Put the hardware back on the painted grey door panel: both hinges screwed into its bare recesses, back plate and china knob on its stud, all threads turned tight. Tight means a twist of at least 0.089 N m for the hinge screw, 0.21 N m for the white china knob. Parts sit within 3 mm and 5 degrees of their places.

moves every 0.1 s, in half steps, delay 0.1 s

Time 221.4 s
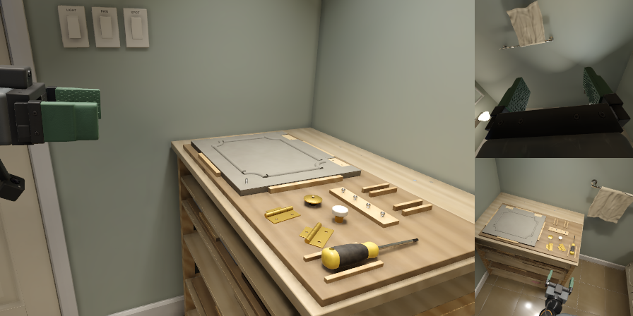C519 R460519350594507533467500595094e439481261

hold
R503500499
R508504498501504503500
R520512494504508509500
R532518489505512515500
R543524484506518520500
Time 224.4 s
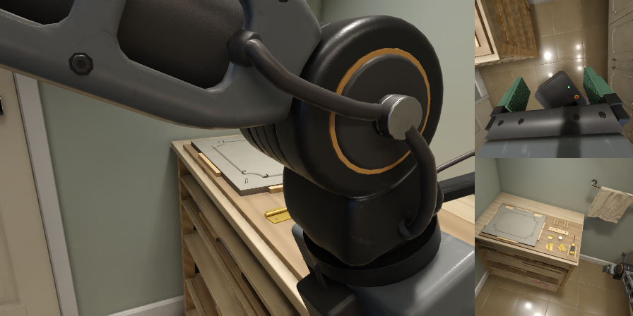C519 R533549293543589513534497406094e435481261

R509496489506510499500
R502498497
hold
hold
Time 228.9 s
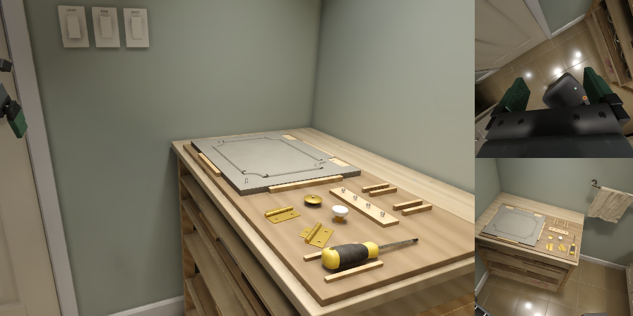C519 R368548431495589546600500510094e378481328

R504500500 B513501509
hold
B502501495
B504501489
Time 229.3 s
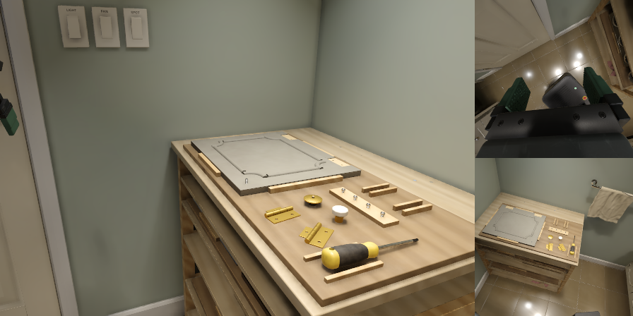C519 R365548434495588546599500511094e376481330

B508501483
B511500477
B514500471
B516500465
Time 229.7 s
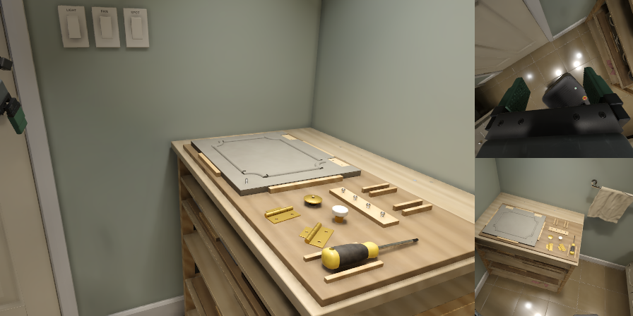C519 R369548439498588547600500505094e373481334

B518500461
B521500454
R502500501 B524499448
B526499443
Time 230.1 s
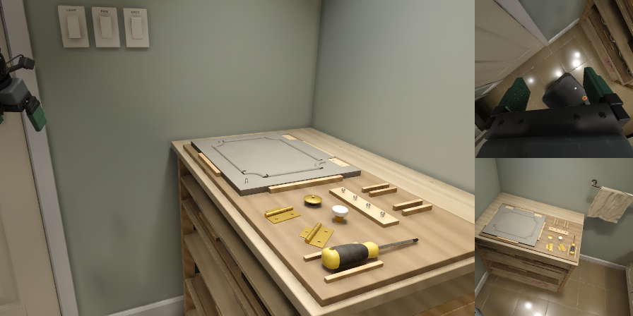C519 R378548447503588547600500492094e369481343

B528499439
B530498435
B532498429
B534498427
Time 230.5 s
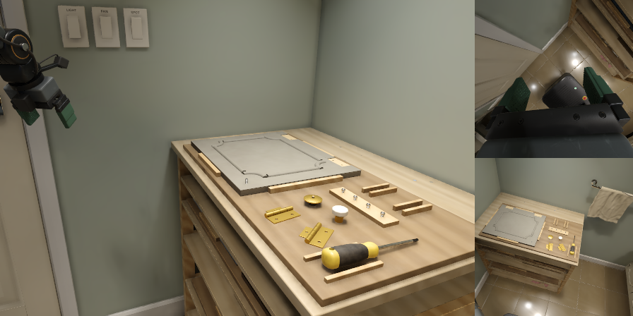C519 R393548456512588545597500474094e366481356

B536497424
B537497421
B539497418
B539496418
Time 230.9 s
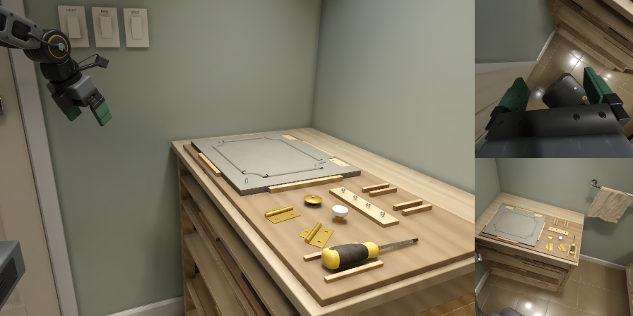C519 R414548465522588541588500453094e364481373

R501500498 B540496415
B541496416
B542496417
B542496416
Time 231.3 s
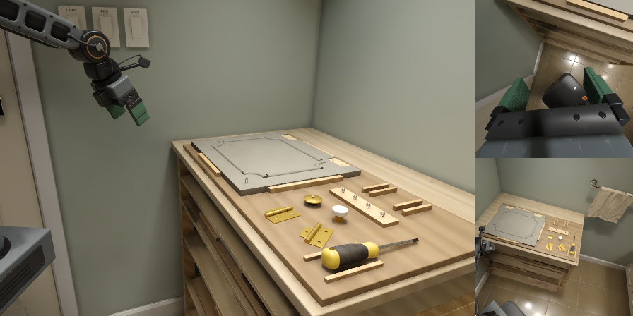C519 R439548467532588534573500432094e367481391

B543496415
B542496417
B541496417
B540496418
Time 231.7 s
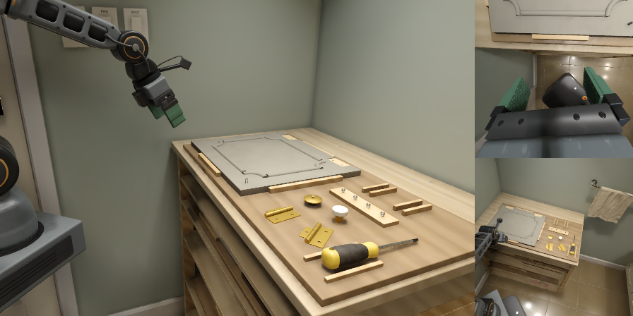C519 R465549463540588525552500415094e376481409

B541496420
B540496422
B538496424
B537496427
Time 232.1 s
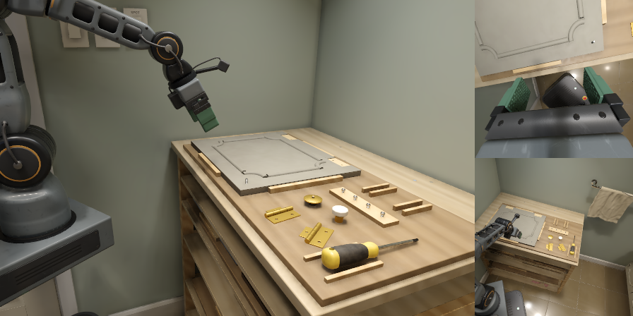C519 R487548454545588514530500404094e387481423

B536497431
B534497434
B532497436
B530497439
